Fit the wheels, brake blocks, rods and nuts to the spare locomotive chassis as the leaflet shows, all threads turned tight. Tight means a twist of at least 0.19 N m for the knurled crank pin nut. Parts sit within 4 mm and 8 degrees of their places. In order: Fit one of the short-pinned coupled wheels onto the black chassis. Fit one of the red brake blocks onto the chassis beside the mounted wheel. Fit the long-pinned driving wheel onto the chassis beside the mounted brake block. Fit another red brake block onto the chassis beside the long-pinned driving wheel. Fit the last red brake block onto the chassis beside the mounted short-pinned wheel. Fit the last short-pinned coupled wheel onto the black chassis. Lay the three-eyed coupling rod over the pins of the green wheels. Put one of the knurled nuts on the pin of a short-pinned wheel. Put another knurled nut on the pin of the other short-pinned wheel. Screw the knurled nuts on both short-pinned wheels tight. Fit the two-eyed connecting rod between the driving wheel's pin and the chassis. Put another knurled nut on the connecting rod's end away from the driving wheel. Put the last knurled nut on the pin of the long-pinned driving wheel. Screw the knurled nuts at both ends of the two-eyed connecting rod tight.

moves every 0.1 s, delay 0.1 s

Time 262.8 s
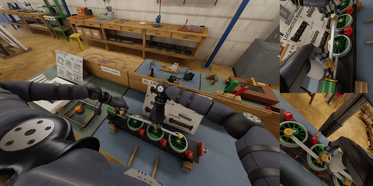C548 R523638313501600500467500405017t514530624i524563625m505563624r490541558l479541552e582579286 L466638333500600500401500488017t516469623i523436625m505438624r491460559l479461553e376557303

R500499499500535501500t504514496m500496499l500501499 L500500499500536500500t500485495i499509497m501506498
R499500499501540501500i499494498r499501499e531505479 L500500499500541500500t499486496i499508498r499499499l500499499e517505526
R499500499501546500500r499502499 L500500498500546500500t499487496m500506498r499499499
R500500499500549500500 L499500499500549500500i499507498m500505498l500499499
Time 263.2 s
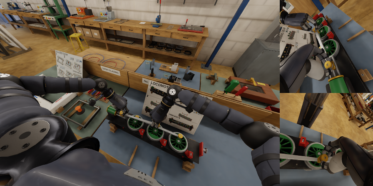C548 R523638313501600500421501439018t515530624i524563625m505563624r490542556l478542551e594582278 L466637334500600500411500545018t516469624i524437625m506437625r490459557l479459552e381559311

R500500499500549501500r500501500e531501471 L499500499500549500500t500487496r500499499l500499499
R499500499500548500500 L500500499500548500500t501488497i499506498
R499500499500547500500 L499500499500547501500i499505498r500499499
R499499499500545501500e514512476 L499500499500546501500t501488497
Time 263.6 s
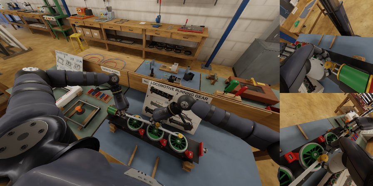C548 R523638313501600499401501517018t515530624i524563625m505563624r490543556l478542551e609582264 L466638333501600500473500596018t515470624i524437625m506437625r490457556l478458551e396563328

R499500499501544500500e505527476 L499500499500545501500m500504498
R499500500501545500500 L499500499500544500500t501486496m500505498
R499500500500545500500 L499500499500544500500e526498516
R499500500500546500500 L498500499501545500500t501484495i499507498m500506498
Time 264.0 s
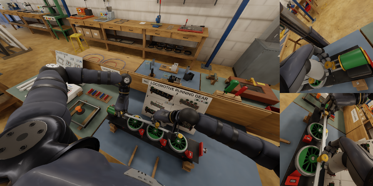C548 R523638313500600500433500575018t515531624i524563625m505563625r490543556l478542551e609593256 L466638334501600500540500592018t515470624i524437625m506437625r490457556l478458551e409563336

R499500500500548499500i498493498m501495498 L499500499501547501500t501483495
R499500501500550499500 L499500499500548501500
R499500501500550499500 L498500499500548500500e518494508
R499499500500537499500 L498500500500535500500t500485495
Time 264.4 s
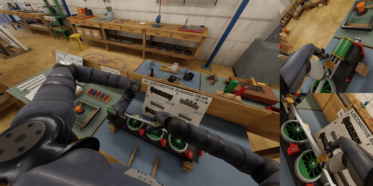C548 R523638313499600500491500600018t515530624i523563625m506563625r490543556l478542551e601603257 L466638333500600500587500550017t516470624i524437625m506438625r490457556l478458551e416563340

R499499500500517499500 L499500500500516501500
hold
L498500499
Lt500486496i498506499m500505498
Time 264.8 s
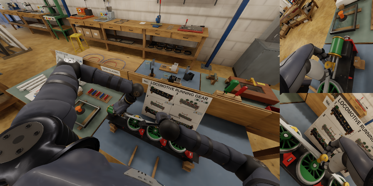C548 R523638313499600500515500599018t514530624i523563625m507563625r490543556l478542551e593609259 L466638333500600500596500528018t516470624i524438625m506438625r490457556l478458551e420562341

hold
L499500500
Rt503510497i499495498m500496498 Lt500490497i499504499m500503499e500495501
Rt501503500i500499500m500499500 L498500499500499499500t500497500i500501500m500501500
Rt500499500i500501500m500501500 Lt500501500i500499500m500499500
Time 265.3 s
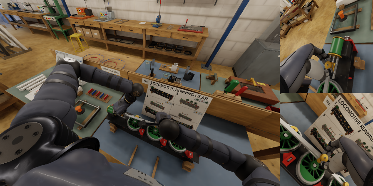C548 R523637313500600500515500599019t514530624i523564625m507563625r490543556l478542551e593609259 L466637333500600500596500528019t516471624i524437625m506438625r490457556l478458551e420560342

Rt500498500i500502500m500502500 L499500500t500502500i500498500m500498500
Rt500497500i500504500m500504500 Lt500502500i500496500m500496500
R500500500t500497500i500504500m500504500 Lt500503500i500495500m500495500
Rt500497500i500502500
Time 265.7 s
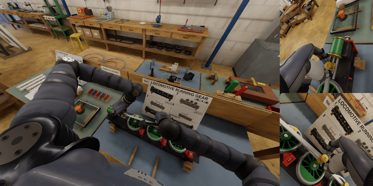C548 R523637313500600500515500599025t514527624i523567625m507566625r490543556l478542551e593609259 L466637333500600500596500528025t515474624i524434625m506435625r490457556l478458551e420560341

Ri500501500m500502500r500500503l500500503
Rt501499500i500501500r500498506l501498505 Li500499500m500498500r500502504l500501504
Rt501499500r500496505l501497504 Li500499500r500501503l500501503
R500500500500496500500m500501500r500498505l501498504 L500500500500495500500r500502506l501502505
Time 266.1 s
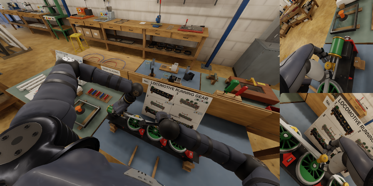C548 R523637313500600500515500599029t515525624i523569625m507569625r490542560l478541555e593609259 L466637333500600500596500528030t515476624i524431625m506431625r490459558l478459553e420560341

R500500500500477500500r500499504l500499504e520485494 L500500500500477500500r500501504l500500503
R500500500500459500500i500501500r500501503l500500503 L501500500500460500500l500500503
R501500499500452500500r500500502 L501500500500453500500r500500502l500500503
R501500499500451500500 L500500500500452500500r500500502l500500502
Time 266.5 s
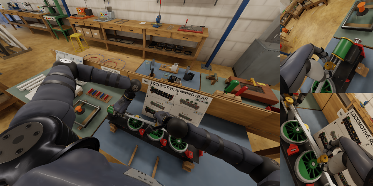C548 R523638313501600499474501597031t515524624i523570625m507570625r490541565l478539559e601603257 L466638334500600500576500565031t515476624i524431625m506430625r490460562l478460557e417561340

R500499500500452501500 L499500500500452500500r500500502
R498499499499453501500e516462510 L499500500500454499500r500500502l501500501e473498485
R496500497499454501500i501497500 L498499499500456499500r500500502
R495500495499455501500i503496500 L498499498500457500500
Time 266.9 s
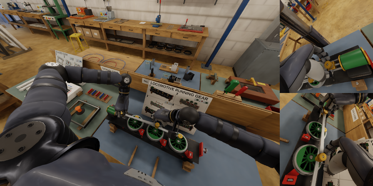C548 R524638314502600500417501556033t515524624i521573625m507570625r490540566l478539559e610589257 L466638333500600500514500599031t515476624i524431625m506430625r490460565l478460559e406562334

R495500491499455501500i504495500 L498499497500457500500l500501501
R494500488498453501500i505495500 L499498496501455499500
R494501485497450500500 L499498496501453499500
R500500494500450500500i502499500 L500498497501453499500
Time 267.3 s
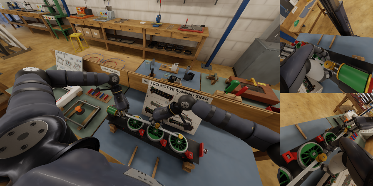C548 R523638314501600500402501482030t515524624i524568625m507570625r490540566l478539559e605583269 L466638333500600500440500580032t515476624i524431625m507429625r490460566l478461560e390562322

R501500500499450500500i500501500 L501500501500452500500
R501500503499451500500i499502500 L501501503499452500500
R500500502499455500500e467490527 L500501502500456499500
R499500500500461500500e470484525 L500500499501461499500
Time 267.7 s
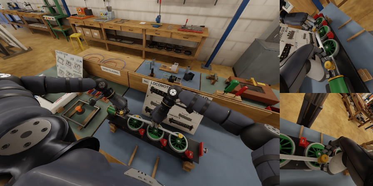C548 R523638313499600500438499421031t515524624i524569625m507570625r490540566l478539559e591581280 L466638333500600499402500522031t515476624i525431625m506430625r490460566l478461560e379559308

R499499499500465499500 L500499500501465500500i499499500m500500501
R501500500500468499500 L501500503500468500500
R502501503500470500500 L502501505500470500500
R501501503500472500500 L502501501500472500500
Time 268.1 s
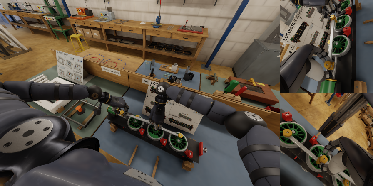C548 R523638313500600500484500401031t515524624i524570625m507570625r490540566l478539559e580577287 L466638333500600500404500473031t515476624i524431625m506430626r490460566l478461560e375557302

R499500500500476499500 L500500500500476500500
R499499498500487499500 L499500499500486500500
R499499499500496500500 L500499499500495500500
hold
